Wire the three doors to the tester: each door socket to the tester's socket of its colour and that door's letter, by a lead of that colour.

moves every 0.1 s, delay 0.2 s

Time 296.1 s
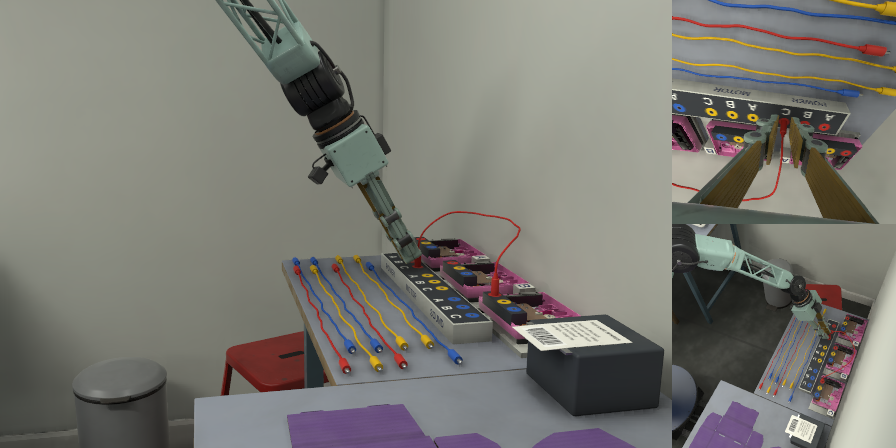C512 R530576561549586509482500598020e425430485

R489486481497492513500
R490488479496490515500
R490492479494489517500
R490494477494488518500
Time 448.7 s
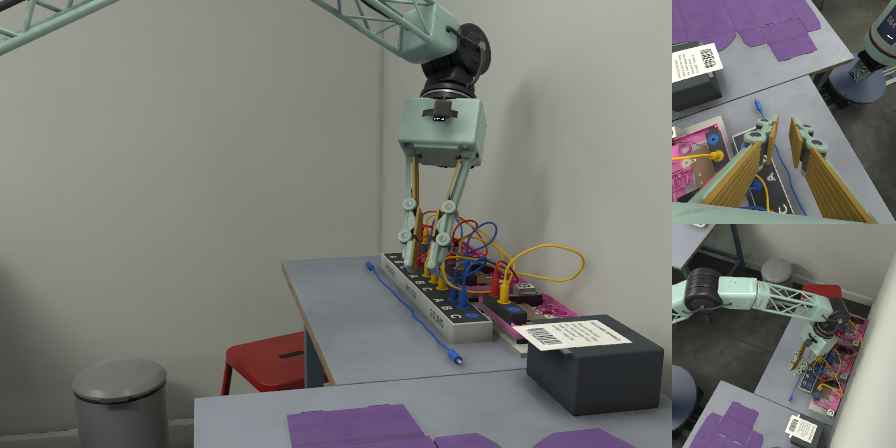C512 R530565495481582446405499531021e456456475

R515525472480477499500
R512520479485482498500
R508515486490488498500
R504507493495493499500
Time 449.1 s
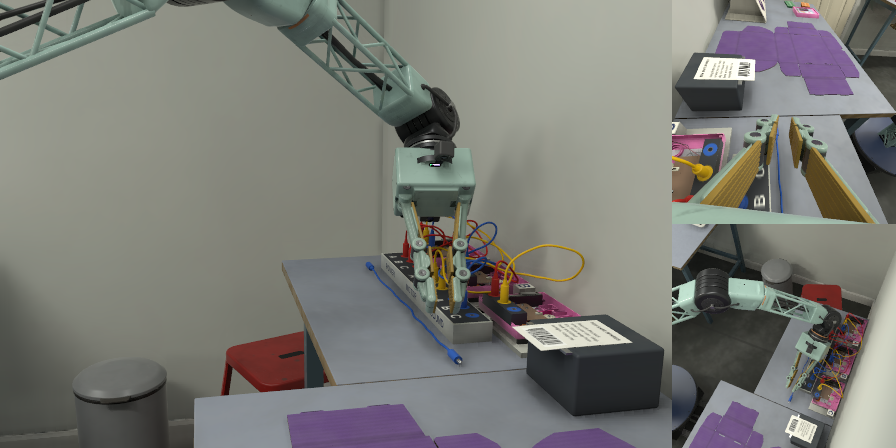C512 R535575481501563422400499499021e454463483

R502503498
hold
hold
R499507499
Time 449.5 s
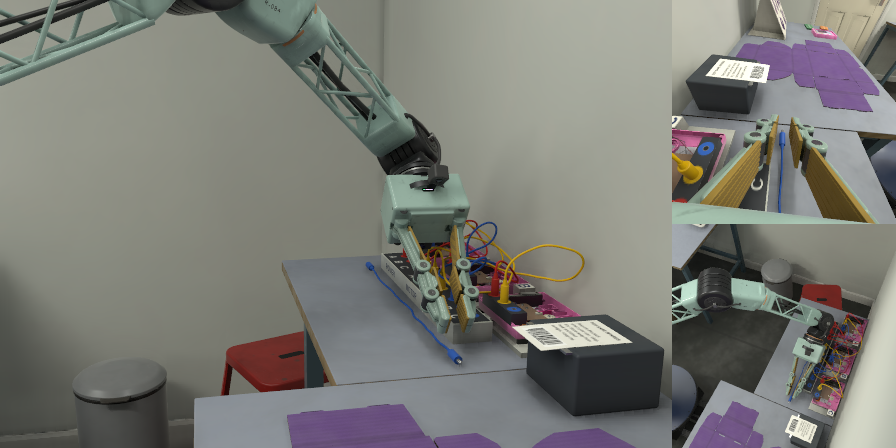C512 R537579477510555417401500487021e453465485

R498513499499500499500
R498519499
R498520500
R499516500
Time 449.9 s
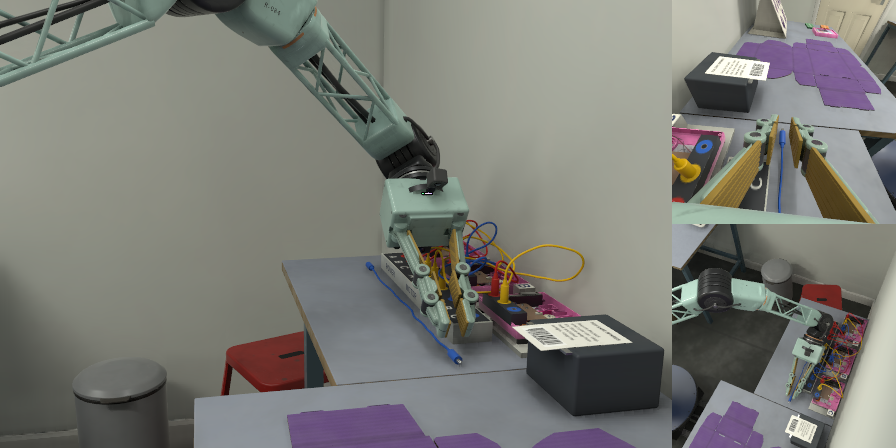C512 R537581477511555417401500487021e454466486

R500510500
R500504500
hold
R500501500501500500480
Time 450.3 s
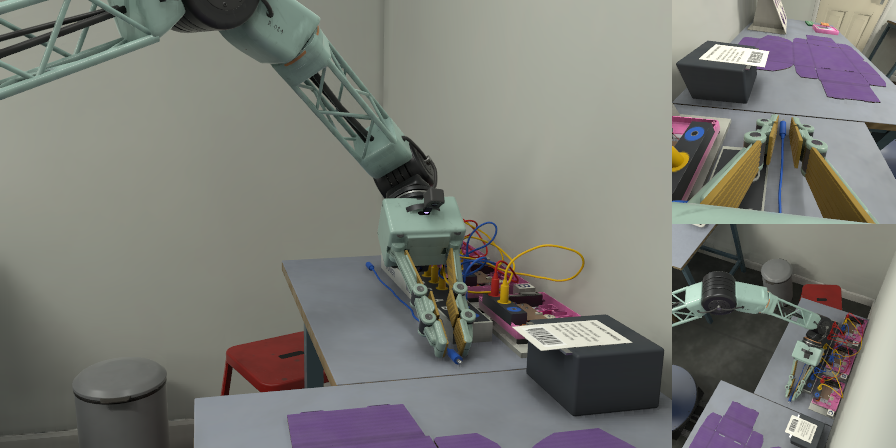C512 R537587477511554416401500487021e455471487

hold
R500501500500500500500
hold
hold
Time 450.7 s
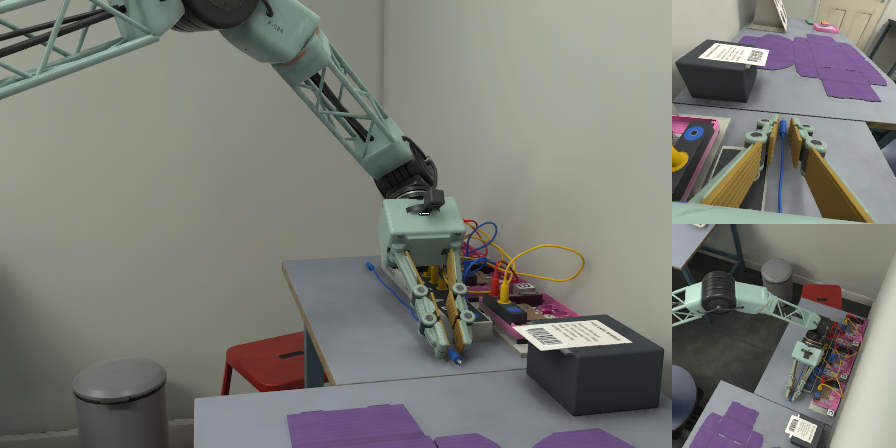C512 R537588477511554417401500487013e455471487

hold
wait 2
R500496500
R499491500
R493482500503502500500
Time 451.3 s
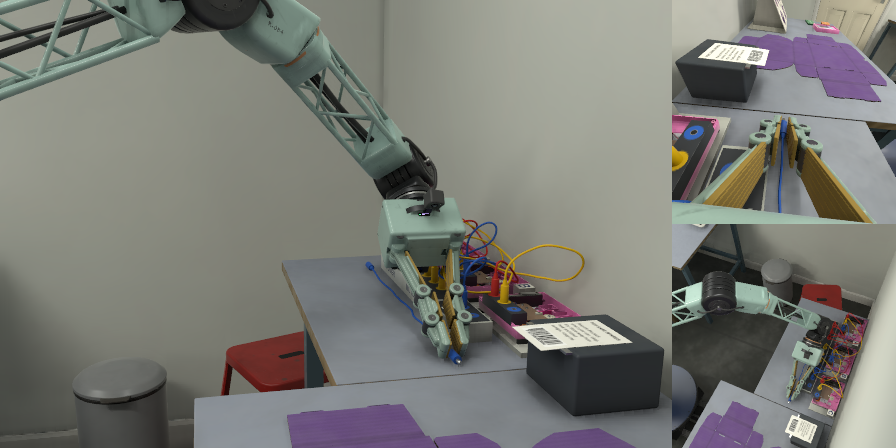C512 R537588477511554417401500487010e455471487

R487474498505503500500
R477466495509506501500
R469463493513509502500
R462462491515511502500
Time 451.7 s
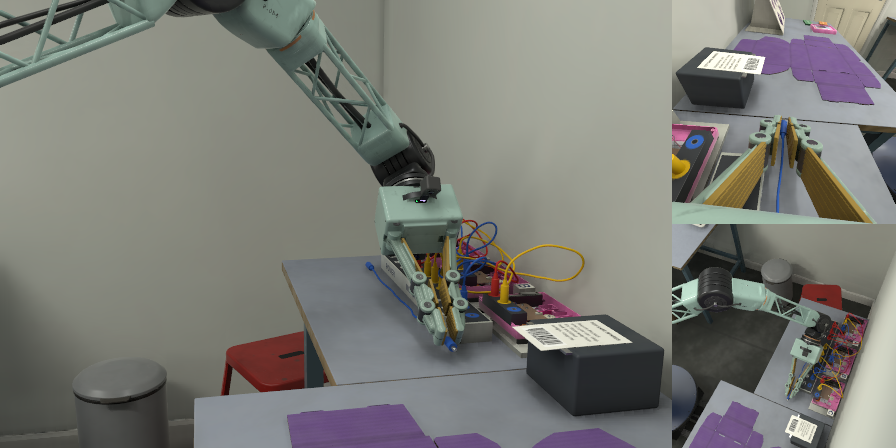C512 R534581477510556418401501489010e452464485

R460463490516512502500
R459465489516512502500
R459465489516513502500
R459465489516513502500
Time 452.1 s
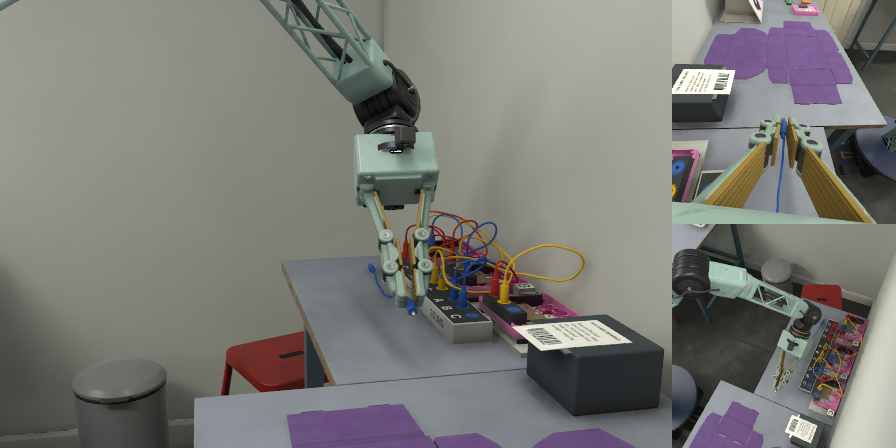C512 R520567473503570429400503499010e443437474

R459466490517513501500
R462468491517513500500
R472472493518514499500
R487478497519517498500
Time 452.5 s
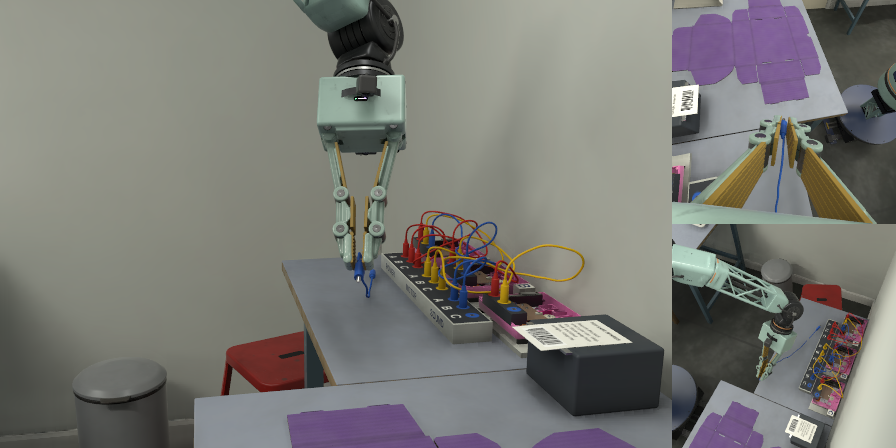C512 R503553469494584446401503515010e430413458

R508489504520521496500
R527498509521523494500
R541506514521524491500
R547509516521525488500
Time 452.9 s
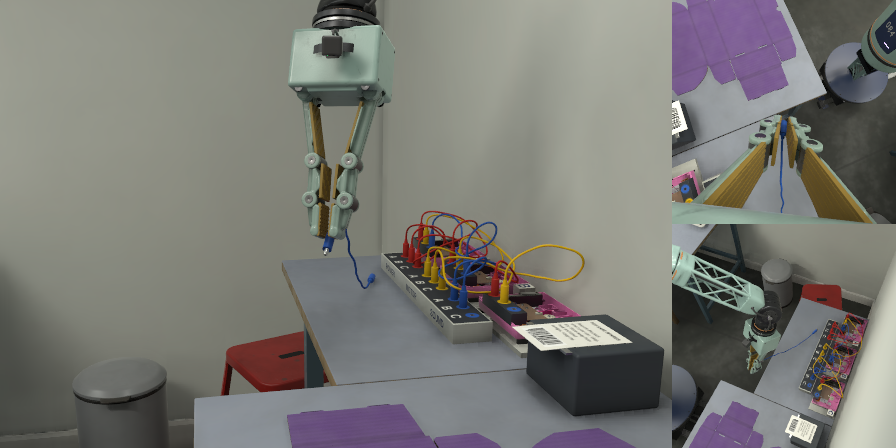C512 R495544467491594467406502534010e421398441

R549511519519525485500
R550511519518526482500
R549511520517525480500
R548510520515525479500
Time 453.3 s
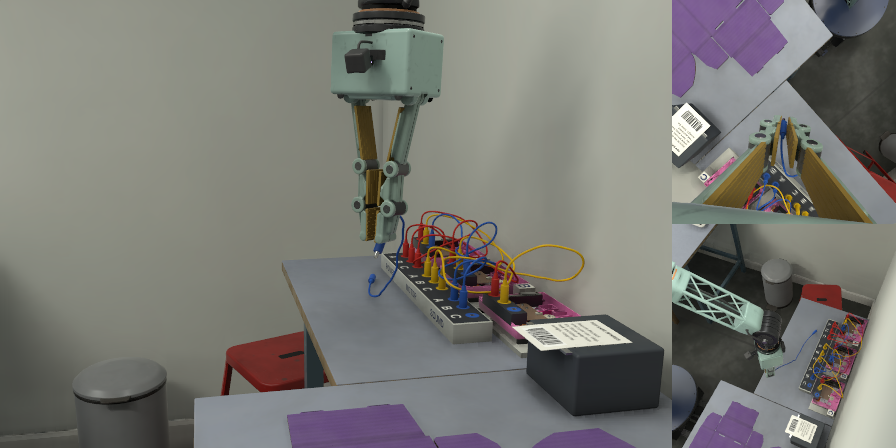C512 R511547473496600495423500564010e426399433

R546509519512522480500
R543508517509519481500
R538508514507516484500
R531508511505513487500
